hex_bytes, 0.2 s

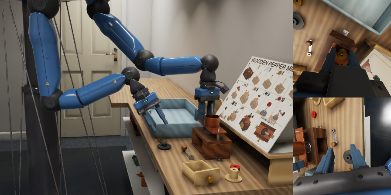R 59 388 1173, 53 81 -24, -84 47 -26, 42. L 259 379 1275, 0 100 0, 89 0 46, 33. Base. Camera 505, 1 23 97, 100 -2 0

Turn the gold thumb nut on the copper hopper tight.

8008008008008008008CB8087FA8098028025C8D63800800800
